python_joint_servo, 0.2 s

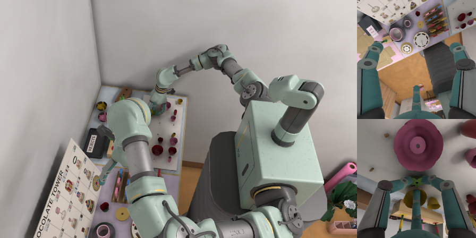R joints 37 71 -69 79 102 -56 -80, 413 -520 31, 16 13 -98, -15 98 11, 24, tips 0 -18 146, 17 10 146, -19 11 146. L joints 123 26 -94 96 -100 120 -60, 446 99 519, 0 0 -100, 0 -100 0, 142, tips 0 82 147, 71 -41 147, -71 -41 147. Torso joints 499. Base. Camera 381 515 1291, -6 -62 -78, -99 -4 11
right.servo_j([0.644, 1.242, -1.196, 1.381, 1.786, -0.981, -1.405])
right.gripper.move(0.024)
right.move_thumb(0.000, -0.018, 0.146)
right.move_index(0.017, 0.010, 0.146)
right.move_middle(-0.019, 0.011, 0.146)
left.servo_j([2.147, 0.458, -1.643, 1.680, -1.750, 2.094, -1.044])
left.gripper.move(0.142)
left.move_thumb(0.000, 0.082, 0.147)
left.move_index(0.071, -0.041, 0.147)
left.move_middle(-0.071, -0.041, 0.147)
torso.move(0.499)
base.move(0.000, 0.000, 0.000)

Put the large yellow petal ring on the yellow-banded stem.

right.gripper.move(0.009)
right.move_thumb(0.000, -0.016, 0.146)
right.move_index(0.015, 0.007, 0.145)
right.move_middle(-0.018, 0.011, 0.145)
